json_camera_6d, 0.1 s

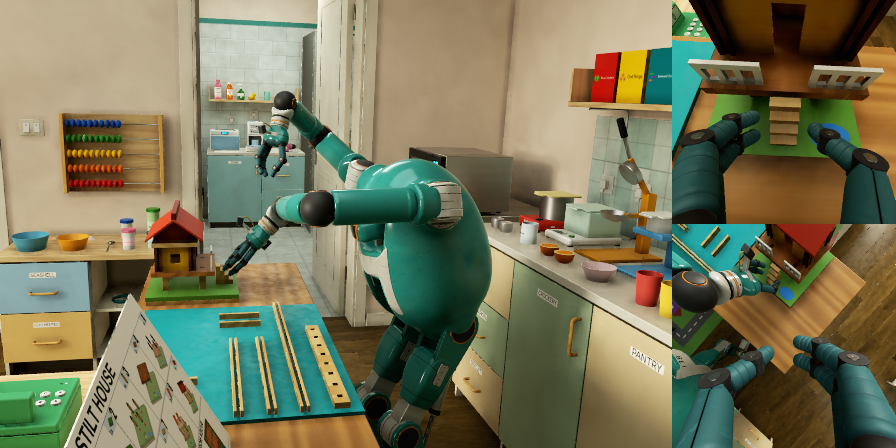R -216 -168 1927, -22 97 -11, -82 -12 55, 21, tips 0 -20 146, 12 18 146, -12 18 147. L -311 121 1769, -70 71 0, -20 -20 96, 52, tips 0 35 145, 12 -34 146, -12 -34 146. Base. Camera 578, 3 -98 -21
{"right": {"position": [-0.216, -0.168, 1.927], "rotation": [-0.522, -0.215, -0.825, -0.824, -0.123, 0.554], "gripper": 0.021, "thumb": [0.000, -0.020, 0.146], "index": [0.012, 0.018, 0.146], "middle": [-0.012, 0.018, 0.147]}, "left": {"position": [-0.311, 0.121, 1.769], "rotation": [-0.685, -0.670, -0.285, -0.201, -0.203, 0.958], "gripper": 0.052, "thumb": [0.000, 0.035, 0.145], "index": [0.012, -0.034, 0.146], "middle": [-0.012, -0.034, 0.146]}, "base": [0.000, 0.000, 0.000]}

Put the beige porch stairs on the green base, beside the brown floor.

{"right": {"position": [-0.216, -0.167, 1.927], "rotation": [-0.523, -0.215, -0.825, -0.824, -0.123, 0.554], "gripper": 0.020, "thumb": [0.000, -0.020, 0.146], "index": [0.012, 0.018, 0.146], "middle": [-0.012, 0.018, 0.147]}, "left": {"position": [-0.284, 0.094, 1.769], "rotation": [-0.685, -0.670, -0.285, -0.201, -0.202, 0.959], "gripper": 0.055, "thumb": [0.000, 0.037, 0.145], "index": [0.012, -0.036, 0.146], "middle": [-0.012, -0.036, 0.146]}, "base": [0.000, 0.000, 0.000]}
